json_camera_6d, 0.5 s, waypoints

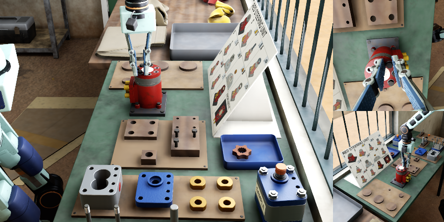R -78 -128 1254, 2 84 54, -99 9 -11, 19. Base. Camera 1527, -2 -85 -53
{"arm": {"position": [-0.078, -0.128, 1.254], "rotation": [0.137, 0.529, -0.838, -0.990, 0.087, -0.107], "gripper": 0.019}, "base": [0.000, 0.000, 0.000]}

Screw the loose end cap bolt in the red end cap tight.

{"arm": {"position": [-0.072, -0.131, 1.258], "rotation": [0.970, 0.115, -0.214, -0.242, 0.523, -0.817], "gripper": 0.019}, "base": [0.000, 0.000, 0.000]}
